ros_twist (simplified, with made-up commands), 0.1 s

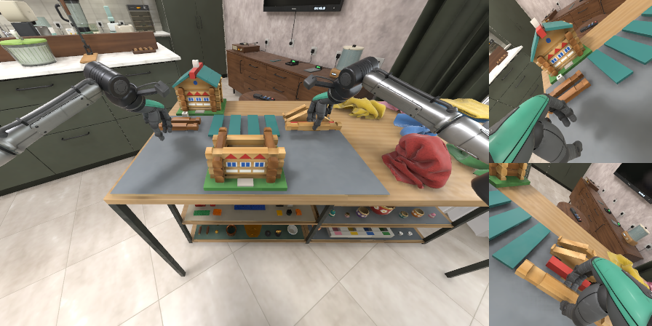R 731 -253 77, 1 1 -100, 100 0 1, 18, tips 15 29 124, 24 63 125, 7 63 125, -10 40 61, -21 39 55. L 676 273 75, -1 -1 -100, -100 0 1, 32, tips 14 -23 124, 24 -71 126, 6 -70 125, -10 -40 66, -21 -39 60. Base. Head 0 29. Camera 198 0 377, 73 0 -68, 0 -100 0

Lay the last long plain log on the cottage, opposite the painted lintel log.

right_twist: {linear: {x: -0.085, y: 0.189, z: 0.103}, angular: {x: 0.00, y: 0.00, z: 0.00}}
right_gripper: {position: 0.003}
right_thumb: {thumb_x: -0.005, thumb_y: -0.021, thumb_z: 0.010}
right_index: {index_x: 0.000, index_y: 0.000, index_z: 0.000}
right_middle: {middle_x: -0.002, middle_y: 0.010, middle_z: 0.001}
right_ring: {ring_x: 0.000, ring_y: 0.000, ring_z: 0.000}
right_little: {little_x: 0.000, little_y: 0.000, little_z: 0.000}
left_twist: {linear: {x: 0.000, y: 0.000, z: 0.000}, angular: {x: 0.00, y: 0.00, z: 0.00}}
left_gripper: {position: 0.033}
left_thumb: {thumb_x: 0.000, thumb_y: 0.000, thumb_z: 0.000}
left_index: {index_x: 0.000, index_y: 0.000, index_z: 0.000}
left_middle: {middle_x: 0.000, middle_y: 0.000, middle_z: 0.000}
left_ring: {ring_x: 0.000, ring_y: 0.000, ring_z: 0.000}
left_little: {little_x: 0.000, little_y: 0.000, little_z: 0.000}
cmd_vel: {linear: {x: 0.000, y: 0.000}, angular: {z: 0.00}}
head: {pan: 0.00, tilt: 0.00}
